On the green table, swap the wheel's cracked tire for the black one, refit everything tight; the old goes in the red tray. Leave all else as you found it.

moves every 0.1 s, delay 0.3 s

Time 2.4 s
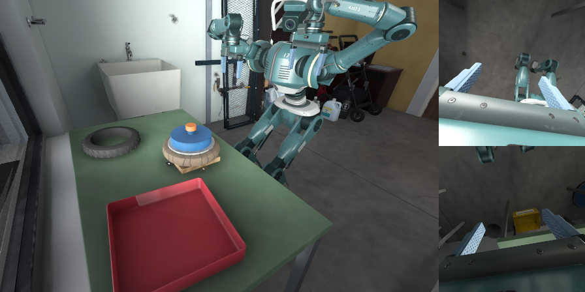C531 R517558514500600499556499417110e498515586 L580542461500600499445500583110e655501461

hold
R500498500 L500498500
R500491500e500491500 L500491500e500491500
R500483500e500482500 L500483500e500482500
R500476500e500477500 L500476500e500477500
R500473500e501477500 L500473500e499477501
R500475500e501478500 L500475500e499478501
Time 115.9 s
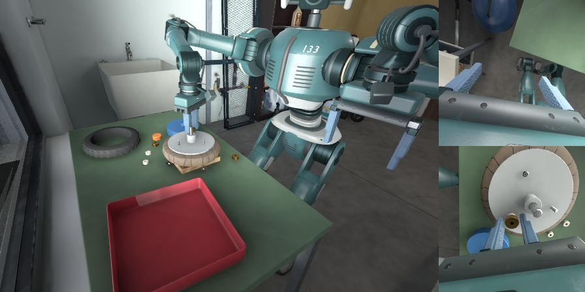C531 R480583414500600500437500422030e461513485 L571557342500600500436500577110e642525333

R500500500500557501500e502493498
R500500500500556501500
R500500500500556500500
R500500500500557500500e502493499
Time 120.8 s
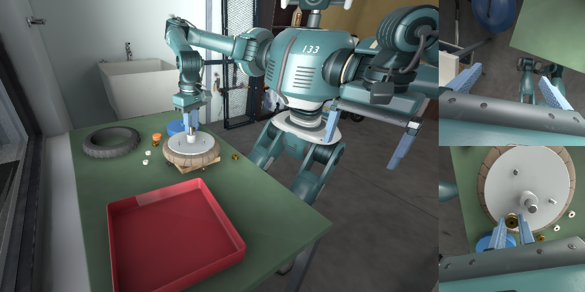C531 R480583414500600500457500410022e461515485 L571557342500600500436500577110e642525333

R500500500500443500500
R500500500500444499500
R500500500501443500500e500501498
R500500500501443500500
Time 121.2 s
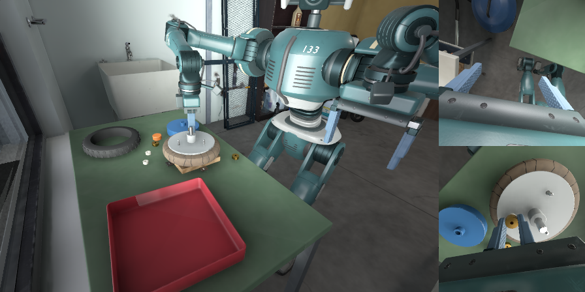C531 R480583414500600500538500408022e460517485 L571557342500600500436500577110e642525333

R501500500500443500500
R500500500500448500510
R500500500501467500508
R500500500501487500500
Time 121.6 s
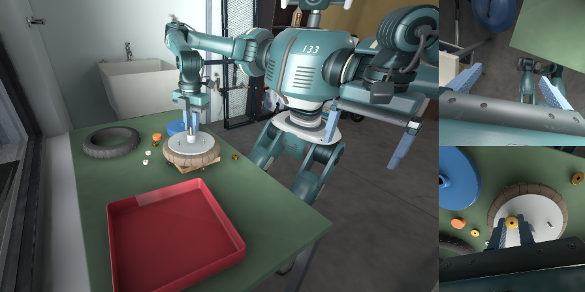C531 R480583414500600500594500467022e460518485 L571557342500600500436500577110e642525333

hold
R500500500499504500500
R500500500499524500500e501495500
R500500500500544500500
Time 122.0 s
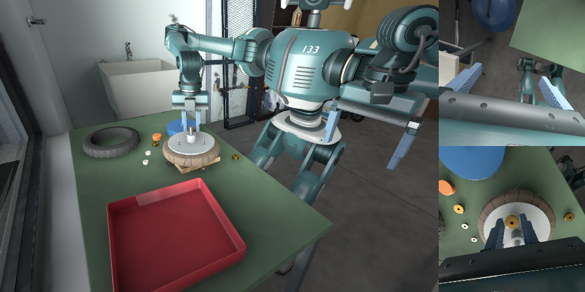C531 R480583414500600501600500507030e460519485 L571557342500600500436500577110e642525333

R500500500500554500500
R500500500500556500500
R500500500500557500500e501495499
R500500500500557500500
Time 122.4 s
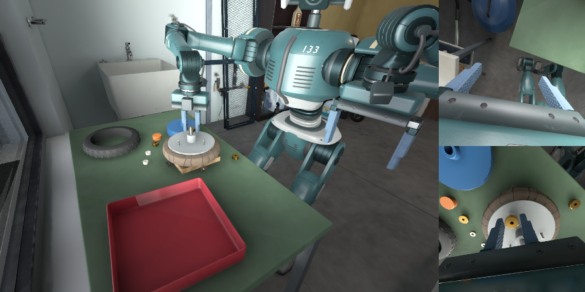C531 R481583414500600500593500464030e460517485 L571557342500600500436500577110e642525333

R500500500500557501500
R500500500500556501500
R500500500500556500500e501495500
R500500500500557500500
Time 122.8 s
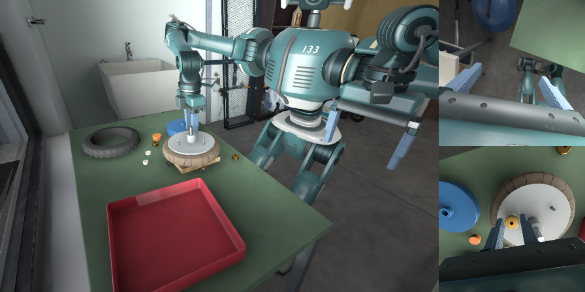C531 R481583414500600500536500407030e460516485 L571557342500600500436500577110e642525333

R500500500500556500500
R500500500500556501500e501494500
R500500500500557501500
R500500500500557500500
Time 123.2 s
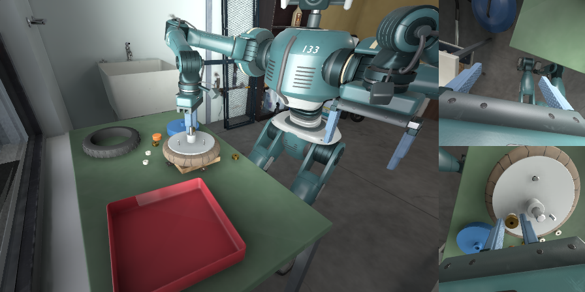C531 R481583414500600500455500411030e461514485 L572557342500600500436500577110e642525333

R500500500500557500500e501494501
R500500500500556501500
R500500500500556501500
R500500500500556500500e502493500
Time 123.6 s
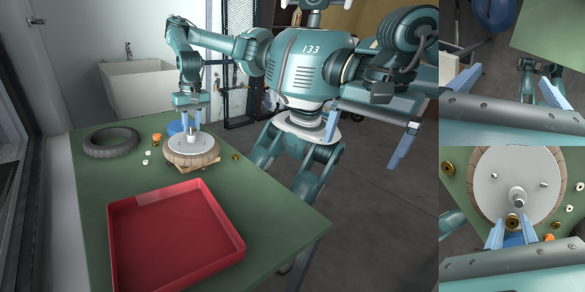C531 R481583414500600500404500473030e461512484 L571557342500600500436500577110e642525333

R500500500500556500500
R500500500500557501500
R500500500500557501500
R500500500500557500500e502492499
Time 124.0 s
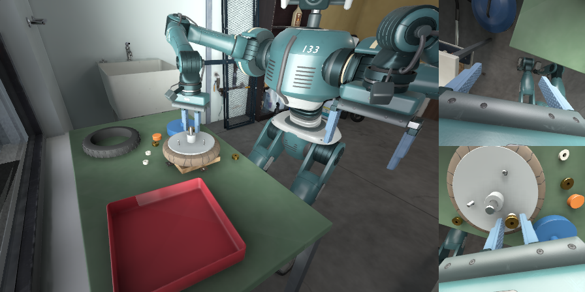C531 R480583414500600500415500553030e462509484 L571557342500600500436500577110e642525333

R500500500500556500500
R500500500500556501500
R500500500500556501500
R500500500500556500500e504490498
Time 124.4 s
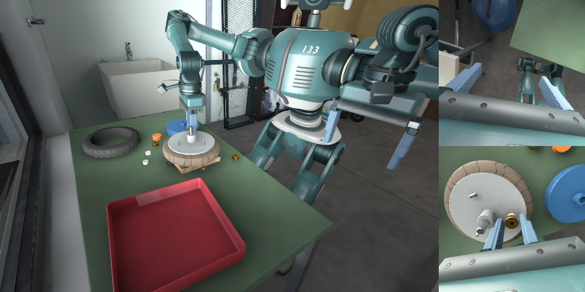C531 R481583414500600500483500599030e463506483 L571557342500600500436500577110e642525333

R500500500500557500500
R500499500500554501500
R500500500500533500500
R500500500500512500500
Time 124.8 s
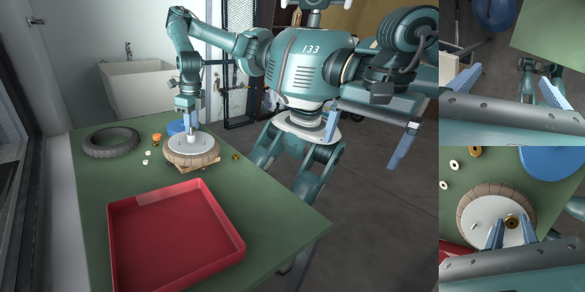C531 R480583414500600500561500579030e464503482 L571557342500600500436500577110e642525333

R499500500500502500500
R500500500500500500493
hold
R500500500500500500493
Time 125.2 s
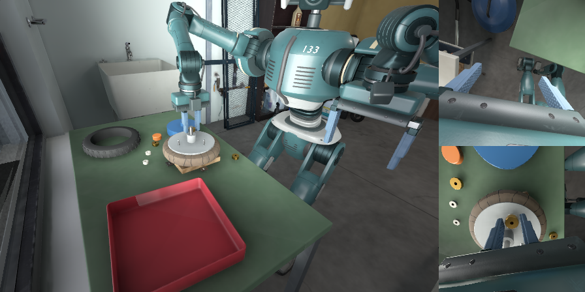C531 R481583414500600500587500549030e465502482 L571557342500600500436500577110e642525333

hold
hold
R500500500500500500493
R500500500500500500504
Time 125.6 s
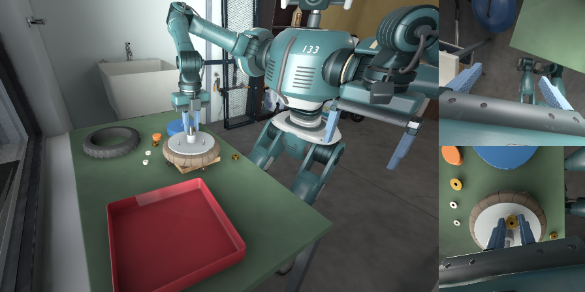C531 R481583414500600500587500549024e465502482 L571557342500600500436500577110e642525333

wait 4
R500500500500477500500
R500500500500453500500
R500500500500444499500
R500500500500443499500e497507503
R500500500500444500500
R500500500500444500500
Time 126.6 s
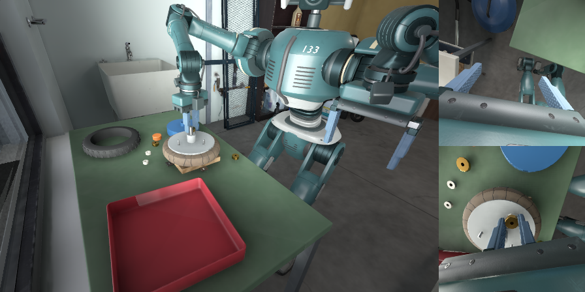C531 R480583414500600500550500587024e464505483 L571557342500600500436500577110e642525333

R500500500500444500500
R500500500500444499500e498506502
R501500500500443499500
R501500500500443500500
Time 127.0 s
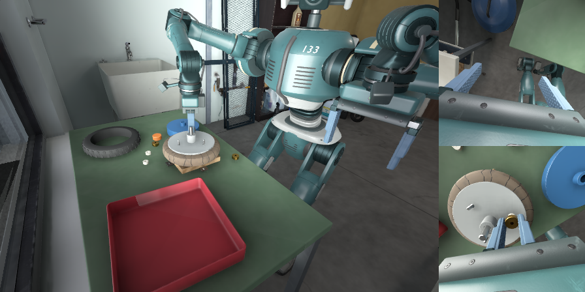C531 R480583414500600500470500595024e463508484 L571557342500600500436500577110e642525333

R500500500500443500500
R500500500500443500500e499504500
R500500500500444500500
R500500500500444500500
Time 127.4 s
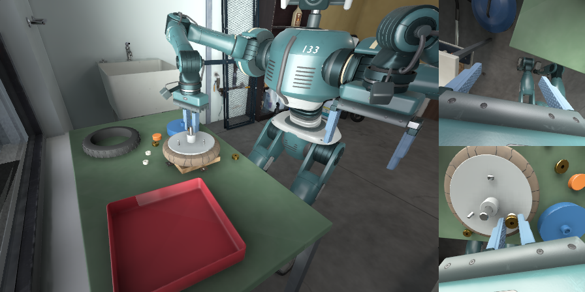C531 R480583414500600500409500541024e462511484 L571557342500600500436500577110e642525333

R500500500500443499500
R500500500500444499500e499504501
R500500500500444500500
R500500500500443500500
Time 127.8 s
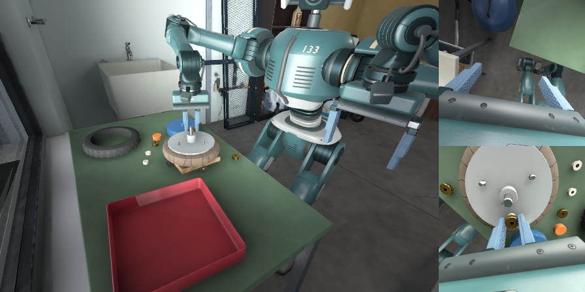C531 R480582414500600500408500461024e461513485 L571557342500600500436500577110e642525333

R500500500500443500504
R500500500500443500500e500502499
R501500500501444500500
R501500500501443500500
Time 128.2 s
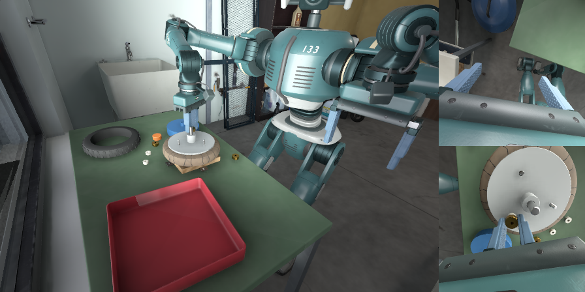C531 R480582414500600500468500405022e461515485 L571557342500600500436500577110e642525333

R500500500500443499500
R500500500500444499500e499504501
R500500500501444500500
R500500500500444500500
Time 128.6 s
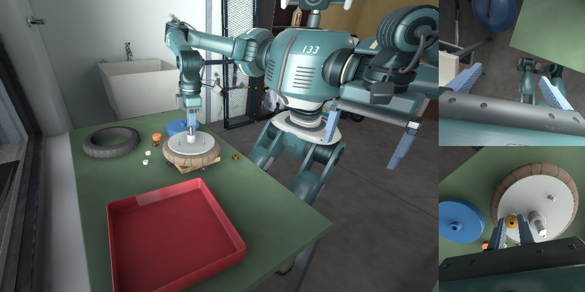C531 R481582414500600500548500413022e460517485 L571557342500600500436500577110e642525333

R500500500500443500500e500502500
R500500500500447500500
R500498500500466500500
R500496500500488500500
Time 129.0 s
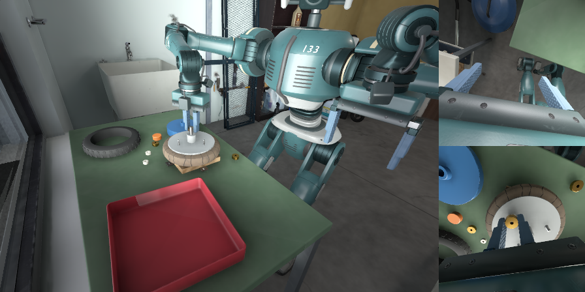C531 R480582414500600500597500476022e460518485 L571557342500600500436500577110e642525333

R500496500
hold
hold
hold
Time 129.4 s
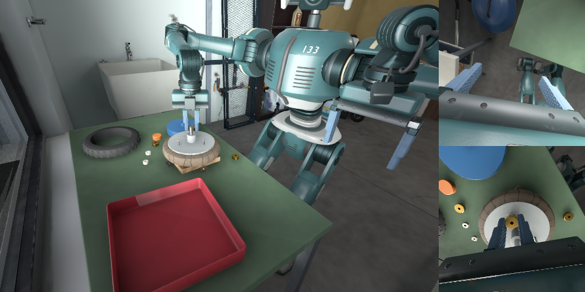C531 R481581414500600500600500507022e460518485 L571557342500600500436500577110e642525333

R500491500
R501483501500502500500
R504482507500513500500
R508486515500527500500
R512495522500541500500e501492519
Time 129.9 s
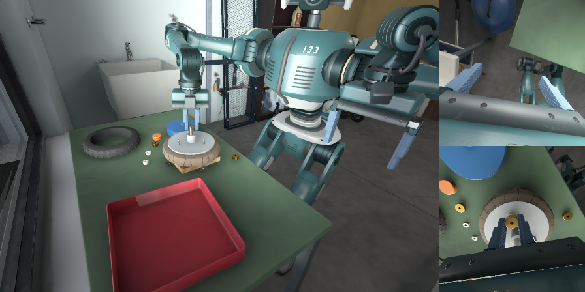C531 R481579414500600500600500506022e460517486 L571557342500600500436500577110e642525333

R515506527500550500500e501495521
R517515529500555500500e501500521
R517522529500555500500e500506521
R516534528500553500500e499513518
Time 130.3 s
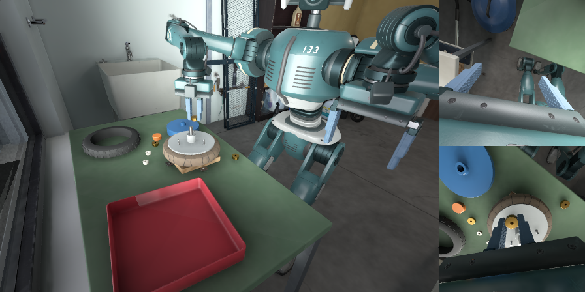C531 R484575421500600500592500461022e461514493 L571557342500600500436500577110e642525333

R515543526500549499500e499519513
R512542519500537499500e498518509
R508535512500523500500
R504524506500511500500
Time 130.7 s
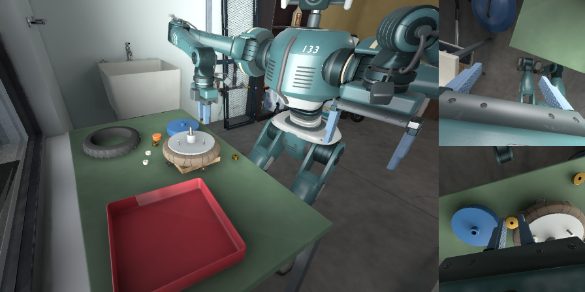C531 R491587433499600500537500407022e460519501 L572557342500600500436500577110e642525333

R501513502
R499506500
hold
hold
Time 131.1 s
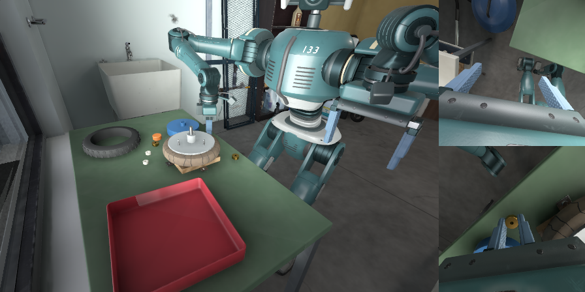C531 R494600438500600500508500400022e460524501 L571557342500600500436500577110e642525333

hold
R500501500
R500502500
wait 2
R500502500500500500510
R500502500500500500508
hold
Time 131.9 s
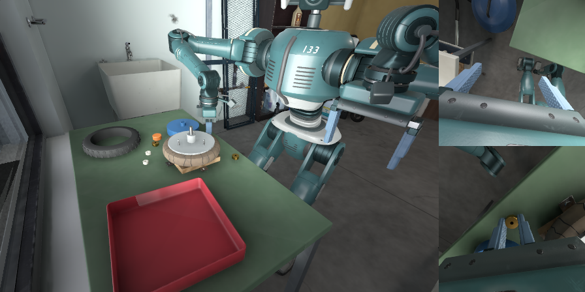C531 R494601438500600500508500400022e460524501 L572557342500600500436500577110e642525333

hold
R500500500
hold
hold
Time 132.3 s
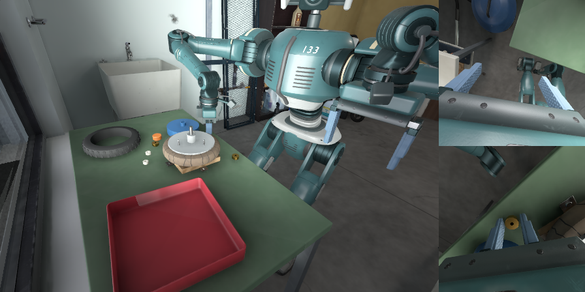C531 R494601438500600500508500400030e460525501 L571557342500600500436500577110e642525333

R500493500
R500484500
R500470499500501500500
R499460497500504500496
R494459490501518500500e503477497
R489464482501533500500
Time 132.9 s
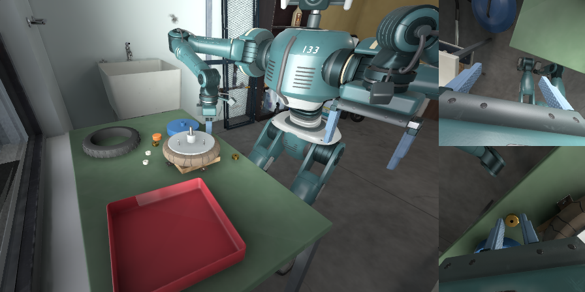C531 R494597438500600500508500400030e460522502 L571557342500600500436500577110e642525333

R486474475500543500500
R485484473500547500500
R484490472500549500500e501490477
R484493472500550501500e501490478
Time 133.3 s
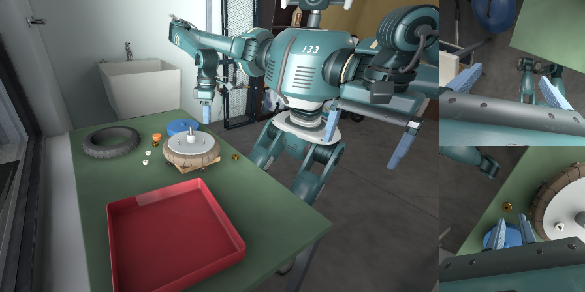C531 R491580432500600500474500403026e461514499 L571557342500600500436500577110e642525333

R484496473500549501500e501494478
R485499475500545501500e501496480
R489503482499533501500e501498486
R494506490499518500500e501500491
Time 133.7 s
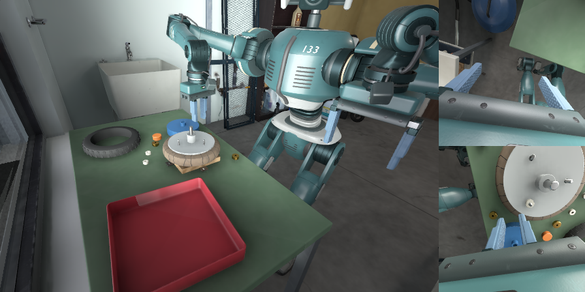C531 R484576420500600500417500445026e461510490 L571557342500600500436500577110e642525333

R498505496500507500500
R500502499500502500500
hold
hold
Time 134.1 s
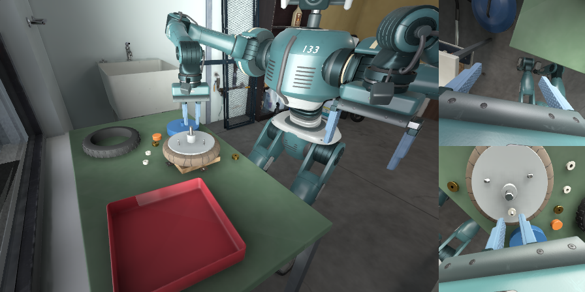C531 R480577414500600500401500483026e462510485 L572557342500600500436500577110e642525333

R500508500
R500516500
R500519500
R500517500
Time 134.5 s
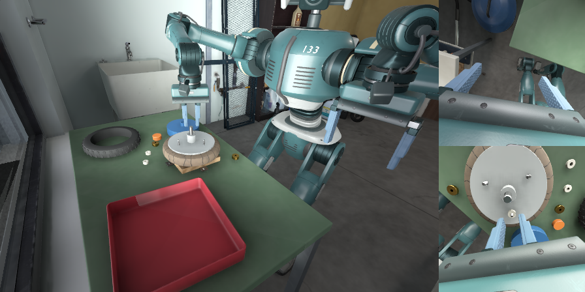C531 R481578413500600500401500484026e462510485 L571557342500600500436500577110e642525333

R501511500
hold
R500500500
R500500500500500500496
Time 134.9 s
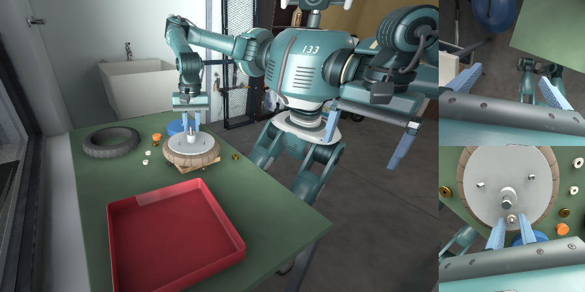C531 R481585413500600500401500484026e461513484 L571557342500600500436500577110e642525333

hold
R500500500500500500496
R500500500500500500496
hold
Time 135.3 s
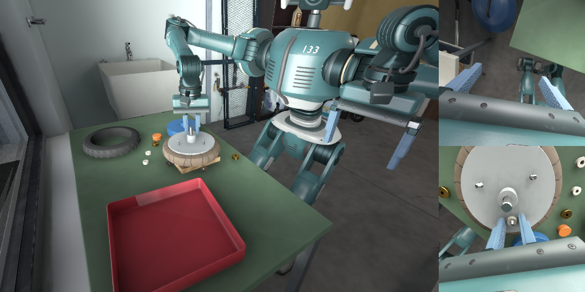C531 R481586413500600500401500484022e461513484 L571557342500600500436500577110e642525333

R500500500500500500496
hold
R500500500500500500496
hold
